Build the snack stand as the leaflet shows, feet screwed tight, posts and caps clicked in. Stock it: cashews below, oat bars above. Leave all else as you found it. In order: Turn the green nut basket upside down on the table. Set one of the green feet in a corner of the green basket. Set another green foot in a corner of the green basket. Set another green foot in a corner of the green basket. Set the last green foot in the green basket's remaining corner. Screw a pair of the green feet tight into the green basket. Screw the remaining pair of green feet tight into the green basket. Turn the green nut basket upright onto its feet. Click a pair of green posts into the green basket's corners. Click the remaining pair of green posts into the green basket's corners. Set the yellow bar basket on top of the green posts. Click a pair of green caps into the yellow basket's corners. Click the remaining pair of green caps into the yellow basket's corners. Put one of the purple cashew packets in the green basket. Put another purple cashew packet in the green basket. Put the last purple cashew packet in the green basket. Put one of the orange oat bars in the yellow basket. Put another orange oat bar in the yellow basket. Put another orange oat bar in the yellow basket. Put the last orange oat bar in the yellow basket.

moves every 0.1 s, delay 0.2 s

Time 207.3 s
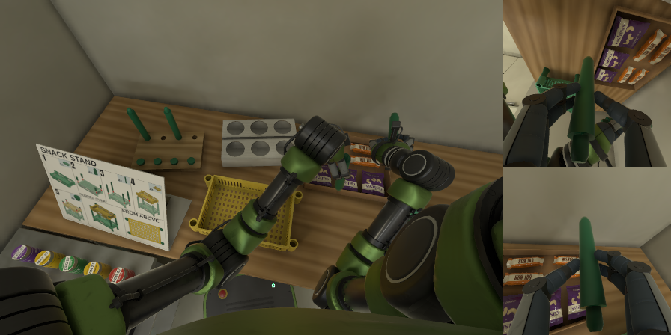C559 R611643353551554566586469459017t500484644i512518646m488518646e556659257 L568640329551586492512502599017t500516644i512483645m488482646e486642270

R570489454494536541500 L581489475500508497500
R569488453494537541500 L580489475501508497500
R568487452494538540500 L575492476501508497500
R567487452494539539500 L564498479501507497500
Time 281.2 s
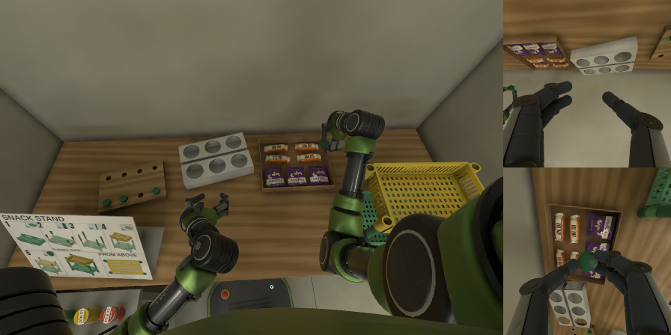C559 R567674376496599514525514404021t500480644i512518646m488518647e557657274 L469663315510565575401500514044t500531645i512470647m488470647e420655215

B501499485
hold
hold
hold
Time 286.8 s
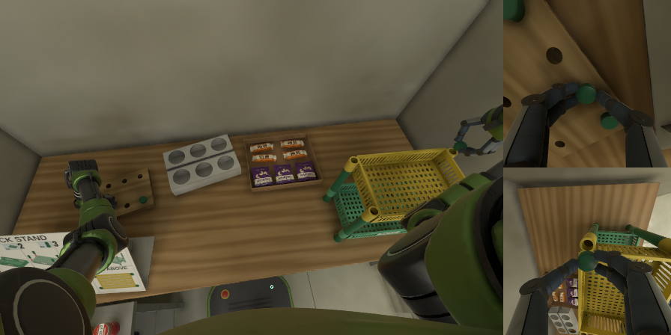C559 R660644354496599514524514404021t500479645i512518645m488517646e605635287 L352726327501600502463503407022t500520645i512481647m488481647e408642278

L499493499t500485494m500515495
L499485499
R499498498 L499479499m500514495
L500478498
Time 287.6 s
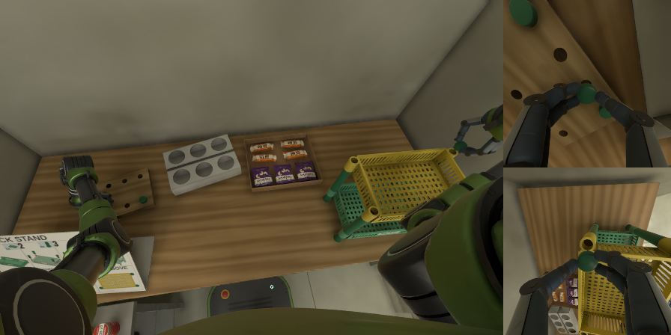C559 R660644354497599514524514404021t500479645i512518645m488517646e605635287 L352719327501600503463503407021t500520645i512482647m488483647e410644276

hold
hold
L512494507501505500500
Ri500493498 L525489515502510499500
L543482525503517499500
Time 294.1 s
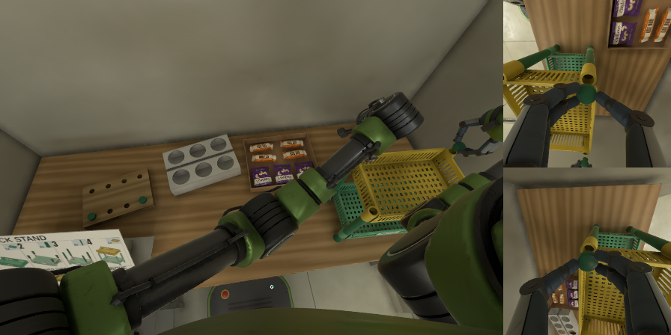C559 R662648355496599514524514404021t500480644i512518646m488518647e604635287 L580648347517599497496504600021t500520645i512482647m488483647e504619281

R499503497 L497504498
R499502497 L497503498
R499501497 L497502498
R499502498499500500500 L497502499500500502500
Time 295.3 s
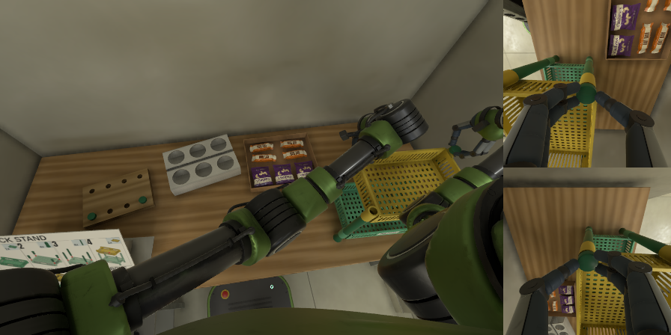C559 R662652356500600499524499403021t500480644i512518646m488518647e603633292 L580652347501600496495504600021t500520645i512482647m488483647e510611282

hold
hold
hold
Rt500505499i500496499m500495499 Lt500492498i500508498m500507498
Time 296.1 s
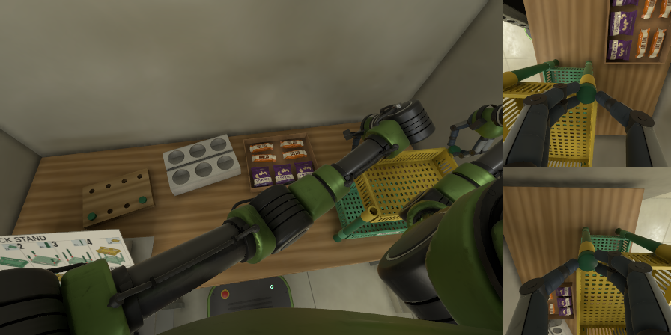C559 R662653356501600497524497403023t500479645i512519646m488519647e603633292 L580653347498600496495504600023t500522645i512481647m488482647e511610282

hold
Ri500502500m500504500 Lt500501500i500497500m500496500
hold
R499497499t500499500i500502500m500502499 L499497499
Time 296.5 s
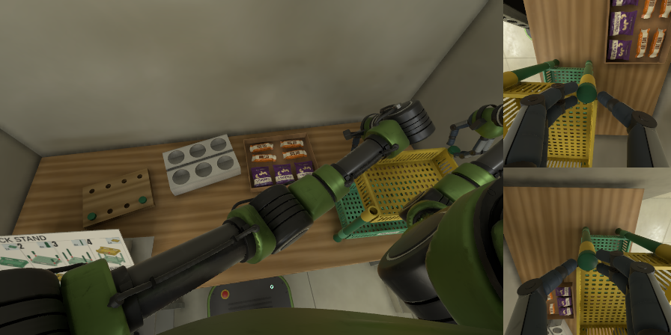C559 R662653356501600497524497403028t500476645i512521646m488521647e603633292 L580653347499600496495504600030t500525645i512478647m488478647e511610282

R499494499 L498494499
R499490499t500504501i500496501m500494500 L498491499t500496500i500506499m500506499
R499489499i500496500m500495500 L498489499
R499490499t500504500i500495500m500495500 L498490498t500496501i500506500m500505500
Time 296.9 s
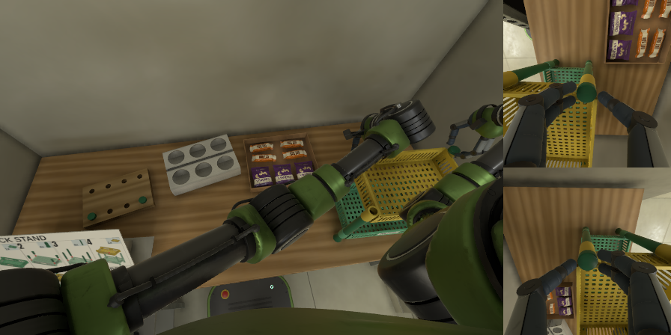C559 R662652356501600497524497403031t500476645i512523646m488524646e604632293 L580652347499600496495504600031t500524645i512476647m488476647e511609283

Rt500506500i500495500m500495500 L498493498t500496500i500505500m500504500
Ri500495500m500495500 Lt500495500i500504500m500504500
Rt500506498i500496499m500496499 Lt500495498i500504499m500504499
R499500499t500516493i500488495m500487495 L499499499t500484494i500512496m500512496
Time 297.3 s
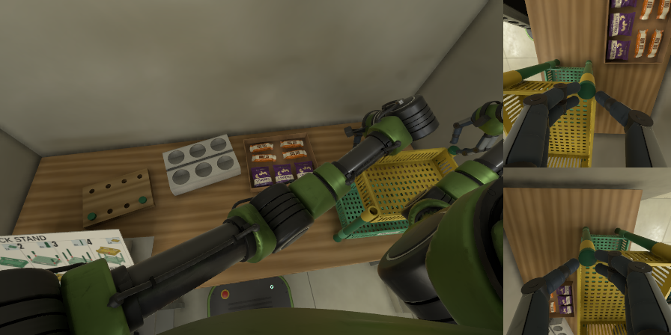C559 R662649356501600497524497403019t500482646i512517647m488517647e604631293 L580649347498600496495504600019t500519646i512483647m488482646e511609283

R499502499t500500501i500499500m500499500 L499502499t500495499i500504499m500503499
R499505498t500496502 L499505499t500490496i500509497m500508497
R499507498 L498507498t500507503i500494502m500495502
R499508498 L498508498i500494502
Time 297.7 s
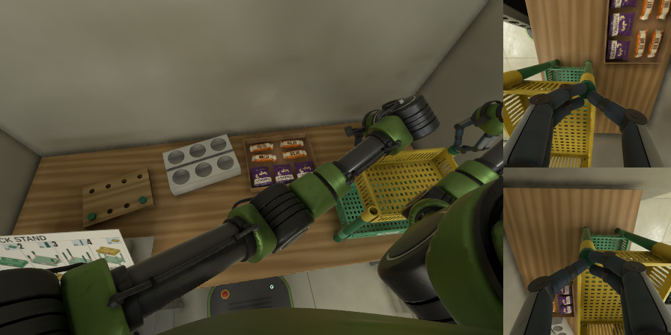C559 R662650356501600497524497403004t500490644i512511645m488510645e604632293 L580650347499600496495504600001t500509643i512491645m488490644e511609283

R499509498m500502501 L498509498
R499512499 L499512498t500505502i500495502m500496502
R499514499i500502501m500503501 L499514499i500495502
R499516500m500504502 L499516499m500496502
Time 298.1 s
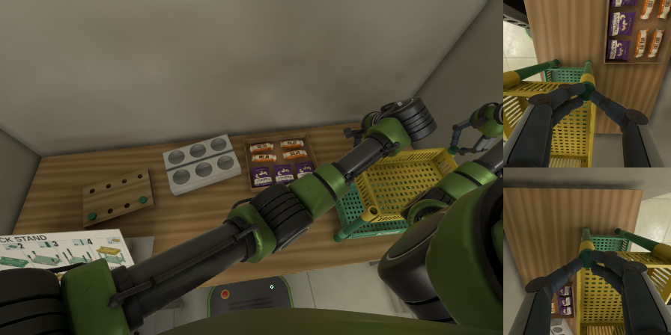C559 R663651357501600498524497403011t500485645i512513646m488512645e605632293 L580651348499600497495503600009t500514645i512488645m488488645e511609283

R499518500499500501500i500504502 L499518499t500502501i500493503m500495503
R499519500i500504503m500506503 L499519500m500494504
Rt500503499i500502502m500503502 L499519500499500501500i500491504m500493504
Rt500508497i500498500m500499501 Lt500502501m500492505
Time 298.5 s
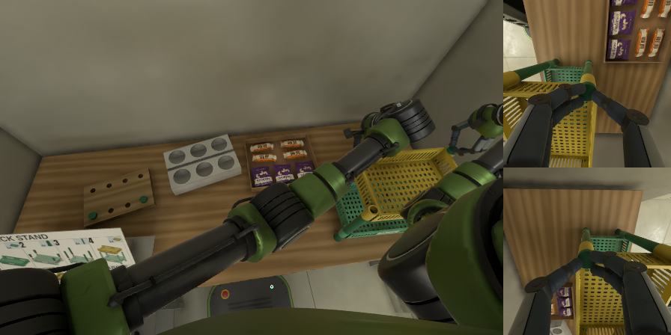C559 R664652358502600498524497403011t500484645i512512645m488511644e606632295 L581652349500600497495503600009t500515645i512489644m488489644e513609285

Rt500513495i500495499m500495499 Li500490505m500491505
Rt500515494i500493498m500494499 Li500489505m500490505
Rt500517493i500491498m500492498 Li500488506m500489506
R502503503500500500500t500519492i500490497m500490498 Li500487506
Li500486506m500488506
Rm500490497 Lm500488506
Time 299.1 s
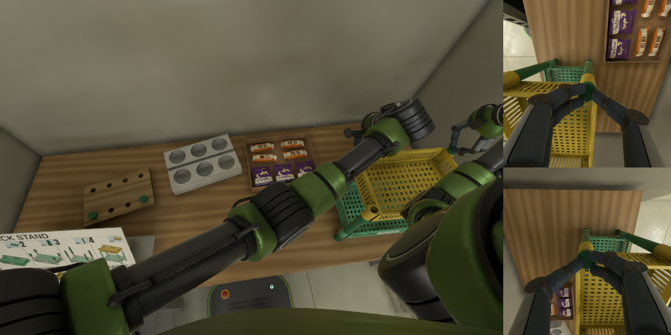C559 R664652358502600498524497403009t500485645i512512644m488511644e606632295 L582651349500600497496503600010t500516646i512489645m488489645e513608285

Li500486505m500487505
Lt500499499i500486505m500488505
Li500486505m500488505
R501501501500500500500 Li500486505m500488505
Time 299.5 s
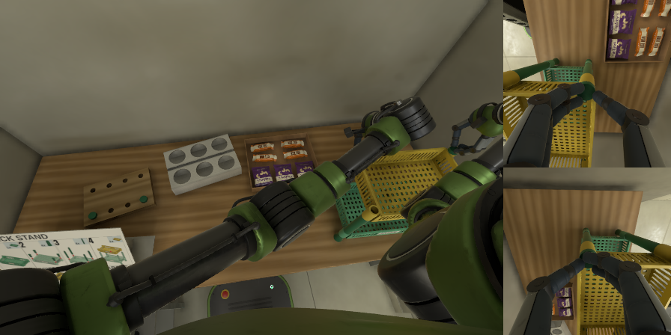C559 R664651358502600497525497403003t500488644i512502641m488514645e606632295 L581651349500600496496504600013t500517646i512487646m488487646e513608285

hold
Ri500498500m500487496 Li500486505
Rt500506496m500494498 Li500486505m500488505
Rt500506497 Li500486505
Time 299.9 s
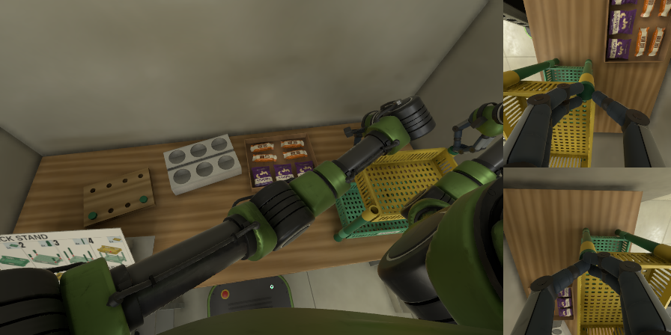C559 R663651358502600497525497403000t500497640i512504642m488505642e605632294 L581651349500600496496504600013t500516645i512486646m488486646e512608285

Lt500501500i500484505m500486505
R500506499500500501500t500502499i500500499m500499500 L499514496t500510500i500474504m500476504
R499515497t500489502i500512502m500511502 L499503496t500515500i500466502m500468503
R499518496499500502500t500476504i500523504m500522504 L495491497500499501500i500465501m500467502
Rt500472506i500525505m500525505 L491469502501497500500i500496498m500491499
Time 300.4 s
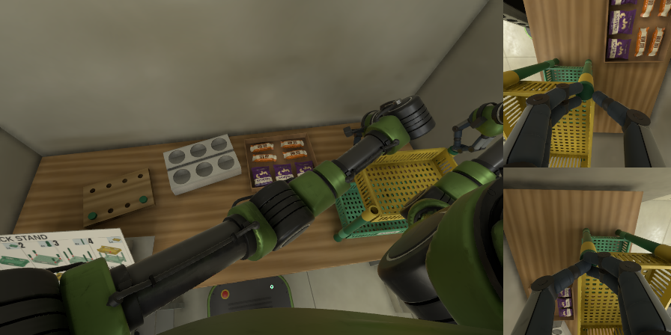C559 R663651358502600498525497403000t500497640i512504642m488504642e605632294 L581652348500600495496505600028t500521645i512475649m488477648e512609284

Rt500469506i500528506m500529506 L475474509501493500500i500511498m500508498
R499514495t500486502i500530507m500532507 L455491517500487500500i500515498m500513498
R499514494t500497500i500532507m500533507 L438508523499483500500m500510498
R499514494t500502500i500531506m500533506 L429517525499481500500m500505499
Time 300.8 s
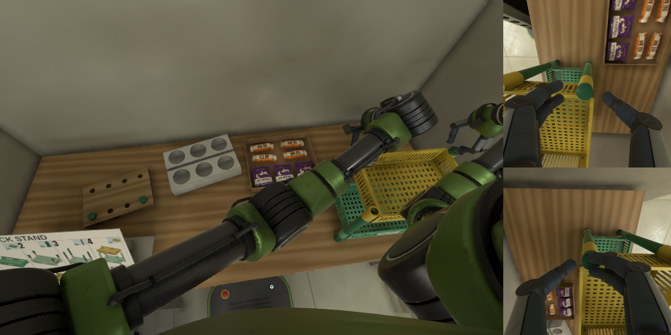C559 R663652358502600498525497403029t500468645i512514641m488513641e605632294 L576646349499600496491504600051t500531645i512463647m488463648e509611285

R499514494i500529506m500531506 L425520524499480500500i500502500
R499514495i500525505m500528505 L423521522499479500500
R500514494i500520504m500524504 L423522520499479501500
R500514494i500515503 L423521518499480501500
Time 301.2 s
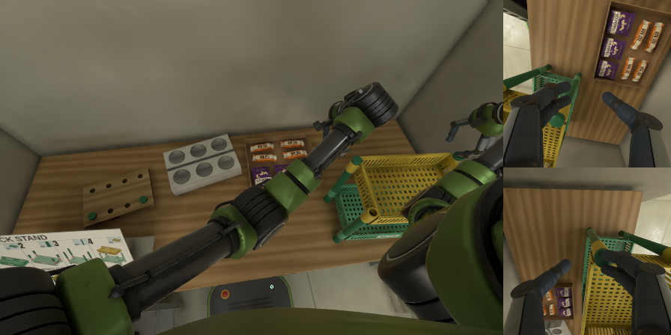C559 R664651358502600496525496403048t500468645i512534645m488532645e606631294 L554651357501600495471505595045t500531645i512469646m488470647e497623287

R500513494i500509502m500514502 L422521516500480501500
R499512495i500504502m500509502 L421521514500480500500
R499510495i500500502m500506502 L420521512500480500500
R499509495i500497501m500504502 L420520510500480500500
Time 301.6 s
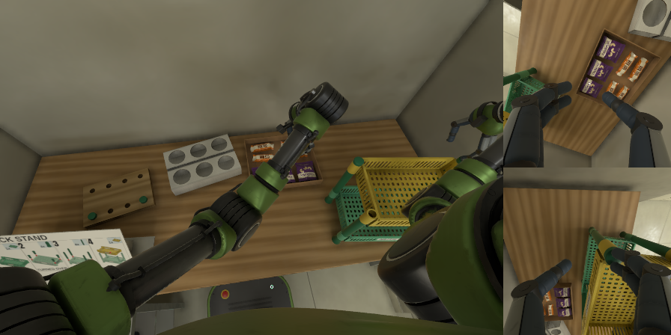C559 R664651357502600495525494403058t500468645i512544648m488542647e606631294 L529658363502600495450506586044t500531645i512470647m488470647e484633287

R499507495i500495501m500502502 L420520508500480501500
R499506496i500493501m500500502 L420520506500480501500
R499505497i500491500m500499502 L419520504499480501500
R499503497i500490500m500498501 L419520502499480500500
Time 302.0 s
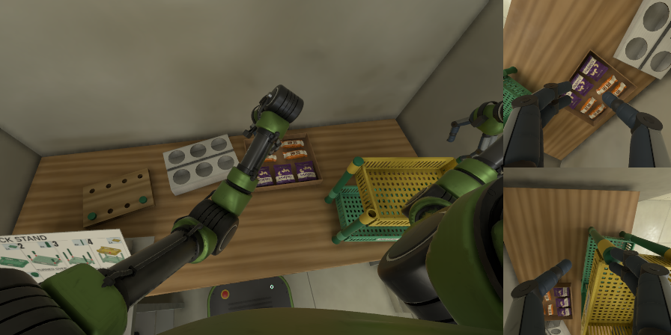C559 R663651357502600494525494403055t500468645i512541648m488539648e606631294 L503664366504600496432506573044t500531645i512470647m488470647e471640286

R499502498i500489499m500498501 L418520500500480500500
R498500499i500489498m500497500 L419520498500480500500
R498499499m500496500 L418520496500480501500
R498497499i500499499m500494499 L419520494500480501500
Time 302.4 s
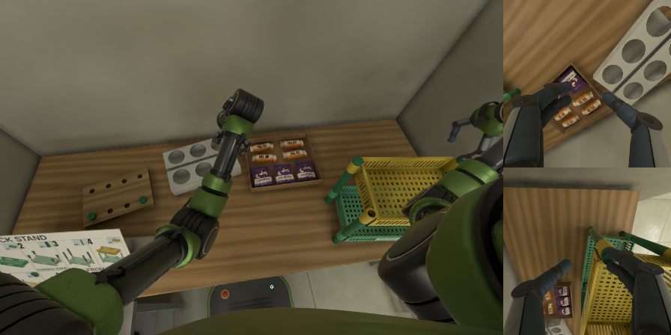C559 R663650356501600495525495403049t500468645i512532648m488537649e605631294 L477671367505600496417507556044t500531645i512470647m488470647e459645283

R499495498i500502500m500493499 L418520491500480501500
R499494498m500494499 L418519489500480501500
R499493498m500497499 L418520487500480501500
R499493499m500499499 L419520485500480501500
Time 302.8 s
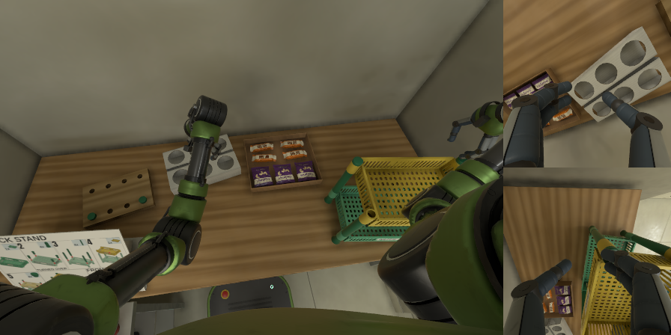C559 R662650356500600496525496403045t500468645i512529647m488531648e605631293 L450677365506600497407506536044t500531645i512470647m488470647e449649279

R499493499 L420520483500480501500
R499493499 L421519482500480501500
R499494499 L421520480500480501500
R499494499 L421520478500480501500
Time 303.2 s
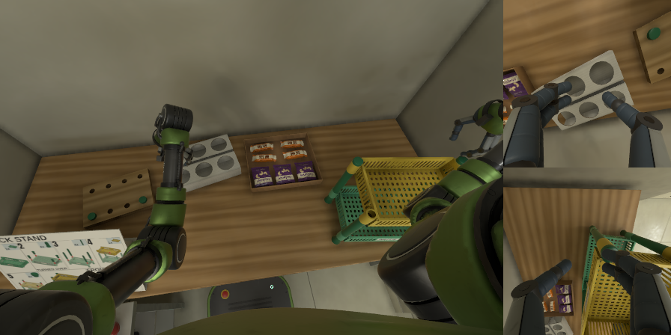C559 R663648356500600497525497403044t500468645i512530647m488529647e606630294 L425684360506600498401506515044t500531645i512470647m488470647e440651275

R499495499 L421520476500479501500
R499495498 L422520474501479501500
R499495498 L423519472501479501500
R499495498 L424520470500479501500
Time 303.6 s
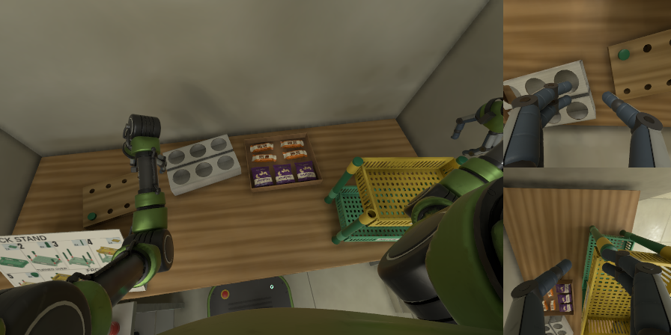C559 R663646356500600497525497403044t500468645i512530647m488530647e607630294 L400690354506600499400506492044t500531645i512470647m488470647e433651273

R499496499 L425519468500479501500
R499496499 L425520466500479502500
L426520464500478502500
R499496499 L427520462500478502500
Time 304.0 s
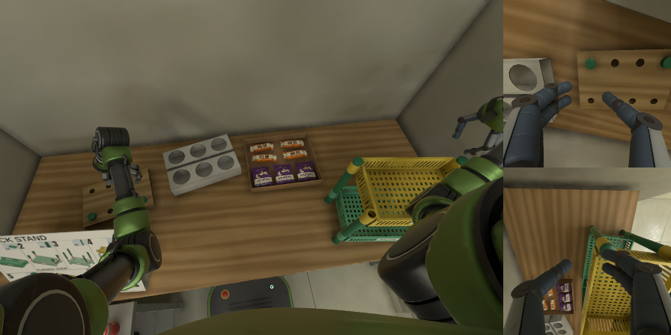C559 R663645356500600497525497403044t500468645i512530647m488530647e607629294 L376697344505600501405505469044t500531645i512470647m488470647e425651271

L429521460500478501500
L429520459500478501500
R499497498 L436523460499479501500
L445526465499481502500
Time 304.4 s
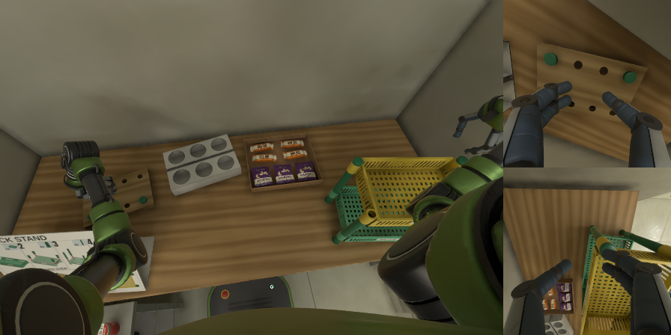C559 R663644356500600497525497403044t500468645i512530647m488530647e607629294 L353703332504600502415504447044t500531645i512470647m488470647e415648271

L462528474499486502500
L478528485
L491522493500497501500
hold
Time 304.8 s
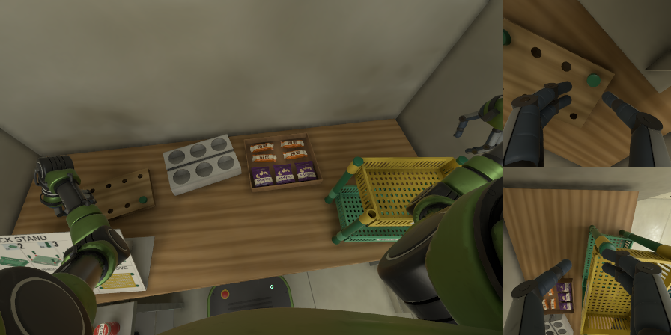C559 R663644356500600497525497403044t500468645i512530647m488530647e608629294 L336712322502600501427503431044t500531645i512470647m488470647e407644272

hold
L500502499
hold
R499499499
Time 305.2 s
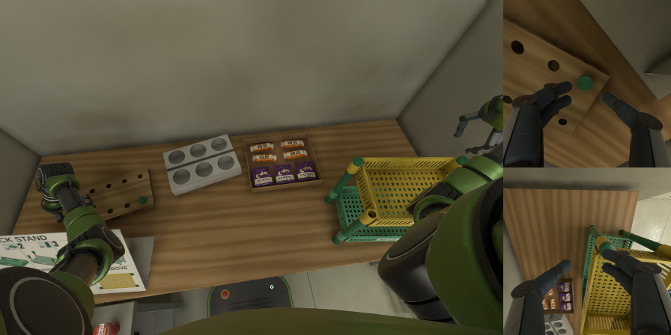C559 R663644356500600497525497403044t500468645i512530647m488530647e607629294 L335716321502600501428502430044t500531645i512470647m488470647e406644272

hold
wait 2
L500500499
R499500499
hold
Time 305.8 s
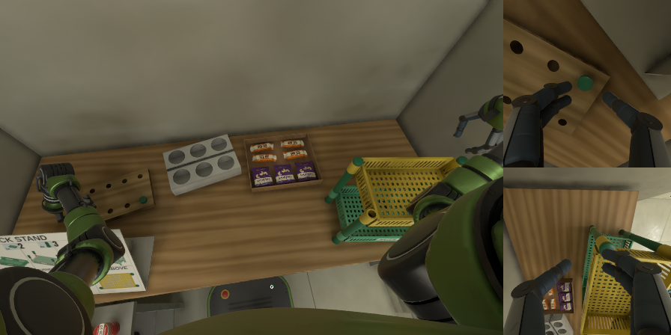C559 R663644356500600497525497403044t500468645i512530647m488530647e607629294 L335716321502600501428502430044t500531645i512470647m488470647e406644272

hold
R500499499
hold
R500499496501498498500 L500501499
R503499485503492493500 L500505499
R505499472506484485500 L501511499
R508498459508475476500 L501519499501500499500
R507497452510467469500 L501524499t500495500i500505500m500505500
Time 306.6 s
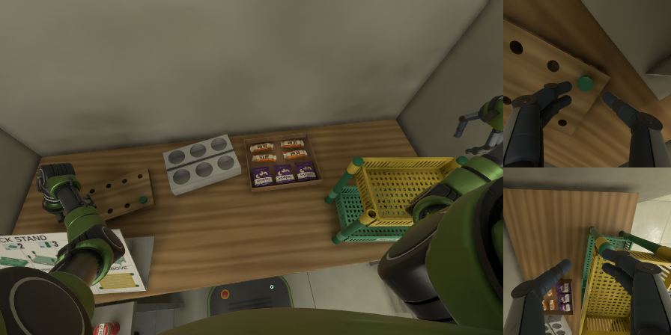C559 R664644354505600498529497404044t500468645i512530647m488530647e606632292 L335717321502600501428502430044t500531645i512470647m488470647e406644272

R503496455510463465500 L500523499
R498495462510461463500 L500518499i500505500m500505500
R491494473509461463500 L500511499t500496500i500505500m500505500
R486494483508461462500 Lt500496500i500505500m500505500
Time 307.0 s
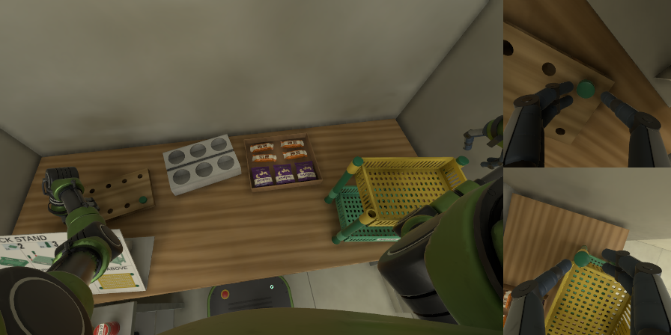C559 R667643341535592516559492419044t500468645i512530647m488530647e598643280 L336724321503600502428503430036t500527645i512474647m488474647e405642274

R479493492506461461500 Lt500496500i500505500m500505500
R474493499505461460500 Lt500496500i500505500m500505500
R468492507504461460500 Lt500496500i500505500m500505500
R463492513504461460500 L500500499t500496500i500499500m500501500
